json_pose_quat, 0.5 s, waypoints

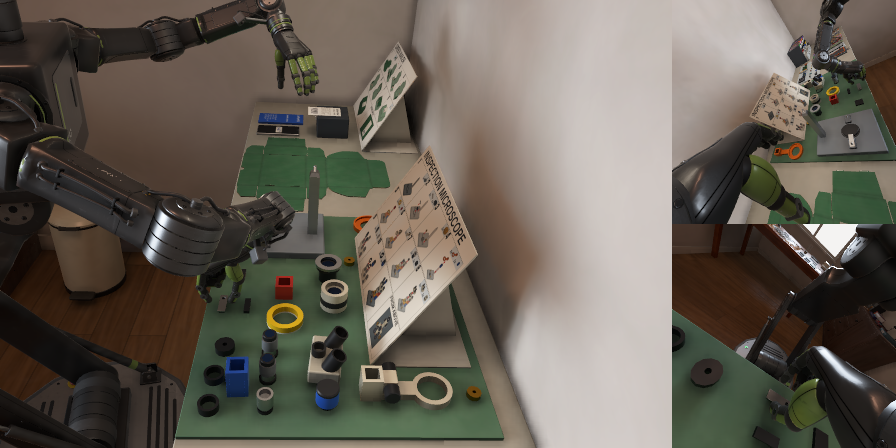R 341 -167 48, -1 -1 -100, -98 20 1, 18, tips 15 24 124, 15 70 126, 6 43 74, -10 40 66, -22 39 60. L 567 313 312, 6 -17 -98, -31 93 -18, 96, tips 15 12 123, 21 -106 124, 4 -106 125, -13 -107 122, -28 -104 102. Base. Camera 322 -1031 778, 23 81 -54, 97 -24 6
{"right": {"position": [0.341, -0.167, 0.048], "rotation": [0.006, 0.632, -0.775, -0.001], "gripper": 0.018, "thumb": [0.015, 0.024, 0.124], "index": [0.015, 0.070, 0.126], "middle": [0.006, 0.043, 0.074], "ring": [-0.010, 0.040, 0.066], "little": [-0.022, 0.039, 0.060]}, "left": {"position": [0.567, 0.313, 0.312], "rotation": [0.015, -0.159, 0.983, -0.089], "gripper": 0.096, "thumb": [0.015, 0.012, 0.123], "index": [0.021, -0.106, 0.124], "middle": [0.004, -0.106, 0.125], "ring": [-0.013, -0.107, 0.122], "little": [-0.028, -0.104, 0.102]}, "base": [0.000, 0.000, 0.000]}

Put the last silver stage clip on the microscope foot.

{"right": {"position": [0.342, -0.167, 0.024], "rotation": [0.004, 0.632, -0.775, 0.001], "gripper": 0.017, "little": [-0.021, 0.039, 0.059]}}
